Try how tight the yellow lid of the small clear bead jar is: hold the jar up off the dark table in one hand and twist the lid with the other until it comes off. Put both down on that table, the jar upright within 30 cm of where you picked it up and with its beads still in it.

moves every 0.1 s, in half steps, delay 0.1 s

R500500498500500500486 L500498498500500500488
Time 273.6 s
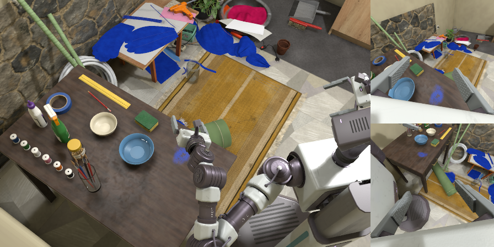C559 R641763439426567507491479597104e745744454 L511781425483542589593536501104e525778307

R500500500498502500500 L484504500500496498500
R498498502496504500500 L458510504502488496500
R494498502494506500500 L430518506504480494500
R492498502494508498500 L406524506506474494500
R490498502494508498500 L390530506506468494500
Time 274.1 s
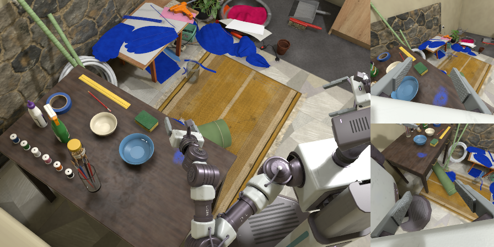C559 R640763439427568508495484599093e744743455 L495785426472541587594532516092e524779308

R490498504492508498500 L382534506506464492500
R490498504492508500500 L378540504508462492500e478516528
R492498504492508500500 L380542504508460494500e476520526
R492498502492510500500 L380544502510458494500e476516526
R492498502492510498500 L384546498510460494500e478512530
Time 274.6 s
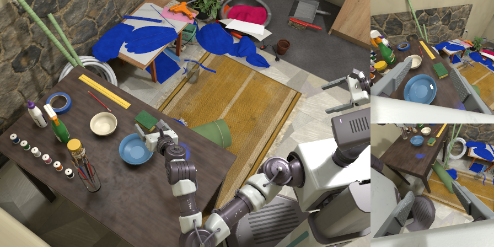C559 R637763440428569508502490600090e740740456 L468794428450538577586524544092e518783315

R492500502494508498500 L388548496510460496500e476516530
R492498504494508500500 L394548494510460496500e476514534
R492500504492510500500 L400552492512458496500
R492498502492510500500 L404550490514458498500
R492502502492508498500 L408556486514458498500
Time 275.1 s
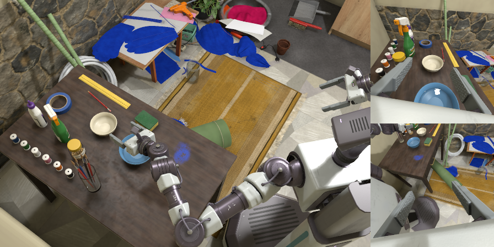C559 R635763441430570509510497599090e736738457 L441808427427534559567515573092e512785323

R492498502492508498500 L414554482514460498500
R494498502492508500500 L418554478514460500500e474502546
R494500502494510500500 L422556472514460502500e474502550
R492500502494510500500 L432550470514464502500e476498550
R492498502494508498500 L442546468512468502500e478494548
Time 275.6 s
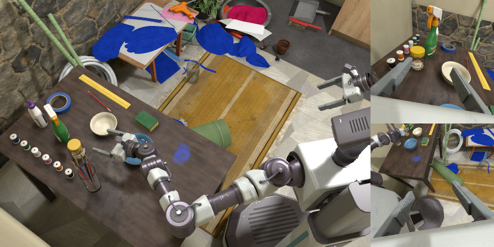C559 R632763442431572510518503598090e733736458 L420822421411529535539505592092e506785335

R494498500494508500500 L454536470510474504500e482494542
R496500500494506500500 L468528476508480504500
R498500500496504500500 L480514484506486502500
L492504492
hold
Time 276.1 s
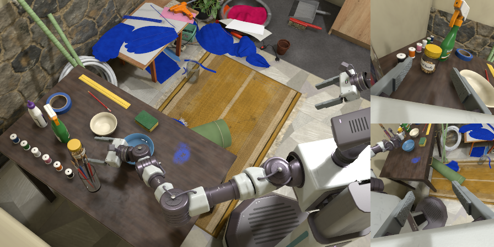C559 R630763443432573510522507597090e731735459 L412829417406526523523500597092e502784342

hold
hold
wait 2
R506498496 L504496498
hold
hold
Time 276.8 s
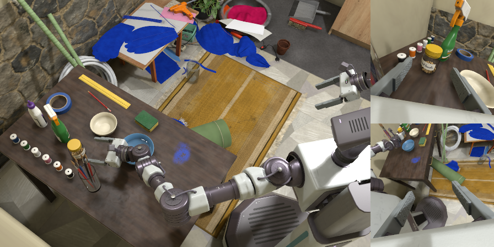C559 R631763443432572510522507597090e731735459 L412829416406526523524500597092e503784342

hold
R500500500500502500495 L498498500
R492500502494510500500 L482504502500504500500
R484502504486518498500 L460514506500510500496
R474502508480526498500e474470496 L438524512500514500500
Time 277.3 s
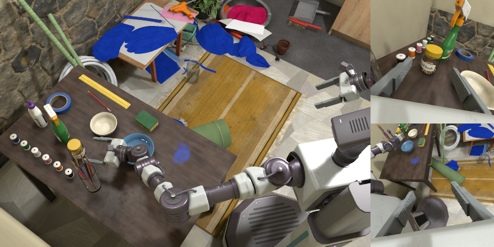C559 R629763443433573511528511595085e728733459 L408830417407526525526500596092e502784344

R470504510478530498500e472464492 L426528518500516502492
R470504508476534498500e464468496 L430526520500512502500
R470508508476534498500 L444524516500504500495
R470508506476532498500e458476502 L460518514
R470508504478532500500e466470492 L472510510500500500469e496512548
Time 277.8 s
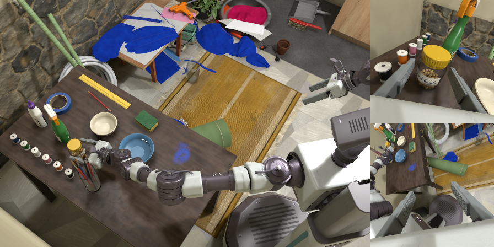C559 R621765446438578514554529579085e719726459 L392837422409526532534500594079e498783363

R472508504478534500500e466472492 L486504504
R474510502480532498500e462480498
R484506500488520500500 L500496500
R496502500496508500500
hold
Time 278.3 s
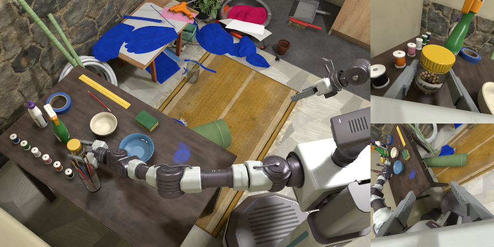C559 R615767447442580516569538562085e712721458 L390838422409526533534500594063e498785366

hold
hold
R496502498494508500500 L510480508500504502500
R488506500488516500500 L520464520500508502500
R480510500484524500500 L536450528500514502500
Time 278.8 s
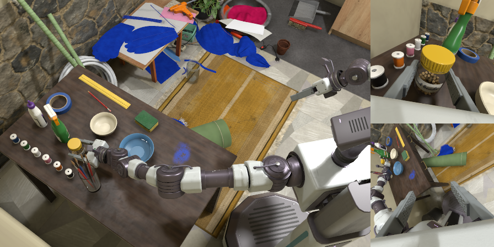C559 R613768447443581515573541554085e710721458 L392834425410526536537501593063e498784363

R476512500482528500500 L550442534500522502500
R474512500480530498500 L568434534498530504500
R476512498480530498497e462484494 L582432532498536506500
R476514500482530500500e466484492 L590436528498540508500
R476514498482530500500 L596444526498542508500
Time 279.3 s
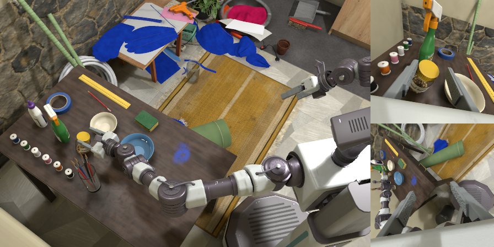C559 R607771447448584516584547529082e701718458 L409820432420523556558504581064e502781344

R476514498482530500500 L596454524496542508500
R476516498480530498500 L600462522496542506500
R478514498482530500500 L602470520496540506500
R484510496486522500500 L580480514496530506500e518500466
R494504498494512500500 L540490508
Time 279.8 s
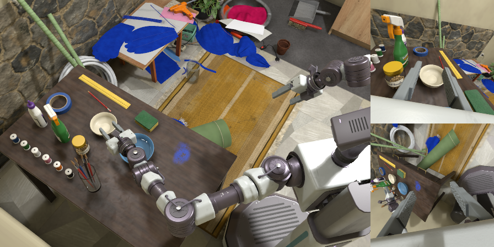C559 R601774447453587514588548499082e691717459 L432811438441521578580511558048e507779331

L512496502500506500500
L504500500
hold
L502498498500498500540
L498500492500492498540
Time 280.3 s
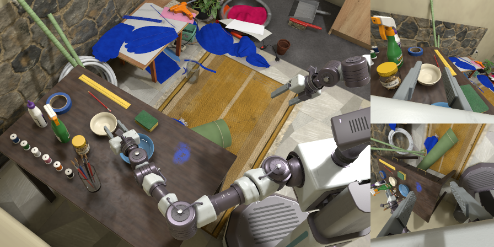C559 R601775447453587515588548498082e691717459 L433811438443521579582511557049e508779330

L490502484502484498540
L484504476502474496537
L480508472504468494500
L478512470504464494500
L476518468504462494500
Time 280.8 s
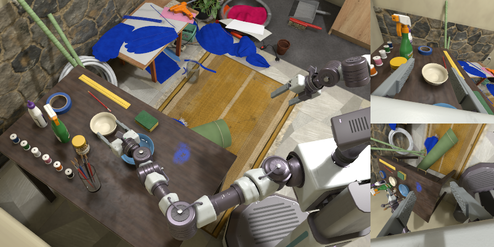C559 R601775447453587515588548498082e691717459 L428813433427522565568506574091e507779330

L472526464504460494500
L468536462504460494500
L466544460502464494500
L464546460502470496500
L466542462502476498500
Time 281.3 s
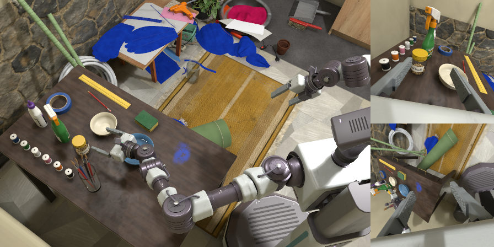C559 R601775447453587515588548498082e691717459 L420823423412525540541501591093e504780337

L474534468502484498500
L486518480500490498500
hold
hold
L496504494500508500500e504506492
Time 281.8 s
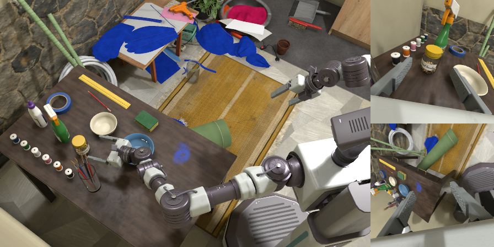C559 R601775447453587515588548498082e691717459 L416828419409526532533500594093e503780340

L486510492500514500496
L468516500500520500500
L454520516500520500495
L442526526500514500500
L438524530500506502497
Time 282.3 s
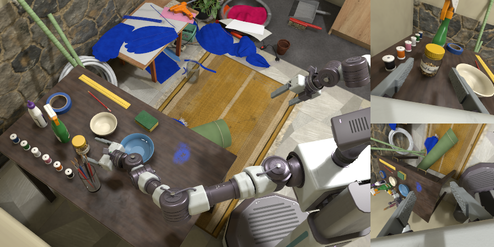C559 R601775447453587515588548498082e691717459 L406833421414526545546500589086e501781345

L442520530
L454516524500500500497
L466514516
L476508510
L488504506
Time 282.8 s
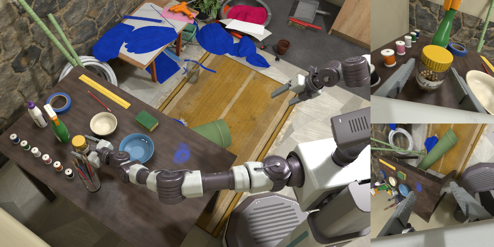C559 R601775447453587515588548498082e691717459 L395838427415526545547500588079e498784362

L498498502
hold
L504496498502498500469
L502498500
L502498500500500500500
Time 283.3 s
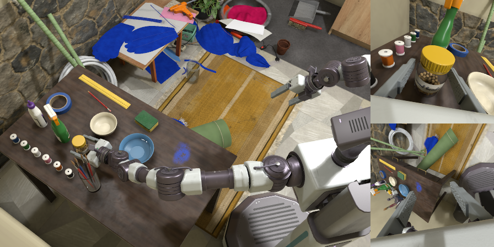C559 R601775447453587515588548498082e691717459 L394838427414526545546499589071e498784363

hold
hold
hold
hold
hold
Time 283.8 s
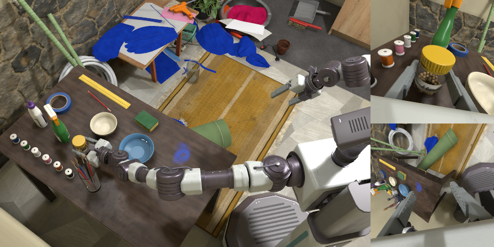C559 R601775447453587515588548498082e691717459 L394838428415526545547500588061e498784363

hold
hold
R498502498496506500491 L508480504500502502500
R492506496492514500500e488492492 L516460512500506502500
R486510496488518500500e484486486 L532444520500512502500
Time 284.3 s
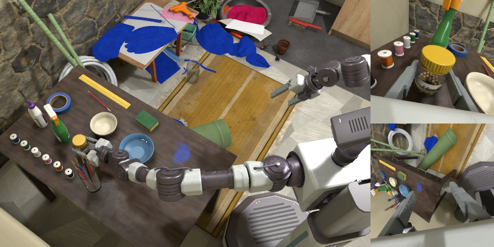C559 R600775447454588514588547493073e690717458 L396835429415526546548500588061e498783360

R484510496488520500500 L550434524500520502500
R484510496486522500500 L570428526498528504500
R484512496486522500500 L586428526498536508500
R484512496486522500500 L598434524498540508500
R484512496488522498500 L600446520498542508500
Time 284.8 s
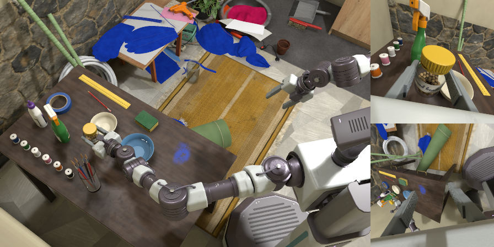C559 R595778446457589512585545471073e684716458 L413819435428523565568504574061e503780342

R484510496488522498500 L602456520496542508500
R484512494486522500500 L606464520496542508500
R484512496486522500500 L610470520494540508500
R484512496486522500500 L614474518494540508500e520490460
R484510496488522500500 L614480518494540508500e520494464
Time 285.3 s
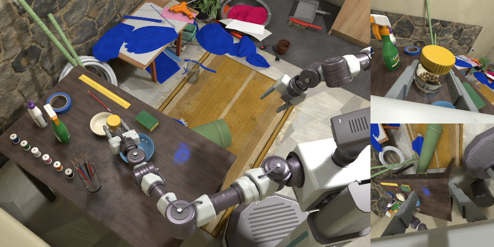C559 R590782446460591509576538448073e677718458 L443810440455523587589513543061e508777328

R484512494488524500500 L616484516494542508500e518492470
R484512494488522500500 L618486516492542506500e516488474
R484512494486522500500 L622490514490540506500e514486478
R484510496486522500500 L624494512490540506500
R482510496486522500500 L626496512490540508500
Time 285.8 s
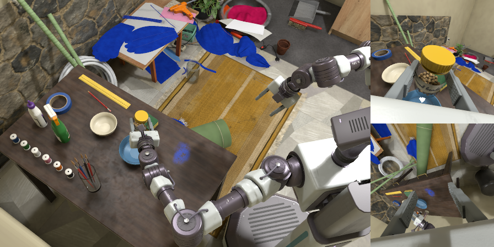C559 R585785445462592506565531431073e670720459 L469807444482527595597521512061e513774322

R482512494488522500500 L624500510490540506500
R482512492488522498500 L628500510490540506500
R484510494488522498500 L628504506488540504500e502488498
R484510494486522500500 L628506504488540504500e498490506
R484512494486522500500 L626508504488540504500e492492514
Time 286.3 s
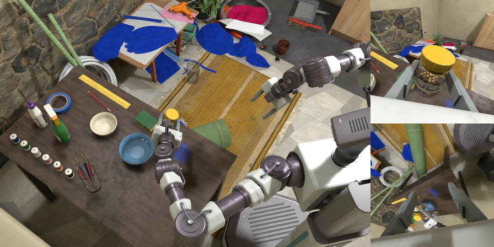C559 R580788444464593503551522417073e664723459 L500808446513536593594525477061e514770321

R484510494488522500500 L628508502486540504500e488490518
R484512494488522500500 L626510500486540504500
R484512494488522500500e486504492 L626512496486538502500
R484510494486522500500e488496486 L626510496486538502500
R484510494486522498500e484500490 L626512494486538502500
